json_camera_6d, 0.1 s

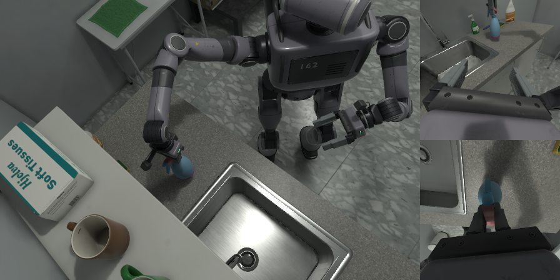R -123 60 1027, 15 39 91, -90 -32 29, 21. L 371 -18 980, -87 36 34, -4 -73 68, 94. Camera 1126, -15 -40 -90
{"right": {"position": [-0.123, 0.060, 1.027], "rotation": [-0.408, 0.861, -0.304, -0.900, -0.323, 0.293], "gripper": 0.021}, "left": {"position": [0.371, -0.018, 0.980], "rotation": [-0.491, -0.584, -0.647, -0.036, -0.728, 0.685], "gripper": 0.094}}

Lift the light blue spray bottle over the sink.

{"right": {"position": [-0.103, 0.050, 1.006], "rotation": [-0.612, 0.761, -0.216, -0.771, -0.514, 0.376], "gripper": 0.000}, "left": {"position": [0.357, -0.009, 0.990], "rotation": [-0.525, -0.557, -0.644, -0.061, -0.730, 0.681], "gripper": 0.094}}
